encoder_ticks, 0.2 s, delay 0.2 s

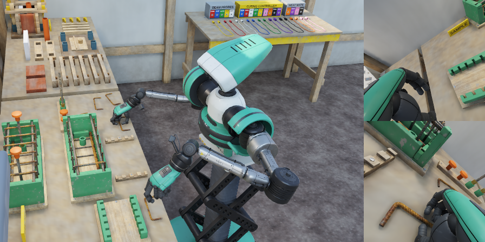R joints -26 33 42 103 61 -55 -25, 344 -556 -3, 10 -2 -100, 99 -9 10, 10, tips 18 30 106, 18 65 108, 7 44 74, -10 40 66, -21 39 59. L joints 88 82 -67 125 71 -78 47, 461 301 274, 0 0 -100, -100 -6 0, 41, tips 15 -19 125, 24 -74 125, 6 -74 126, -9 -40 65, -21 -39 60. Torso joints 268. Base. Camera 885 1249 1284, -38 -74 -55, -91 41 7
1751,2421,2530,3215,2737,1426,1761,10,18,30,106,18,65,108,7,44,74,-10,40,66,-21,39,59,3049,2983,1288,3471,2859,1162,2582,41,15,-19,125,24,-74,125,6,-74,126,-9,-40,65,-21,-39,60,268,0,0,2048

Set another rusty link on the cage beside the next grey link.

1750,2420,2532,3215,2739,1425,1759,2,18,35,106,18,59,108,7,44,74,-10,40,66,-21,39,58,3049,2983,1288,3471,2859,1162,2582,40,15,-19,125,23,-74,125,6,-74,126,-9,-40,66,-21,-39,59,268,0,0,2048
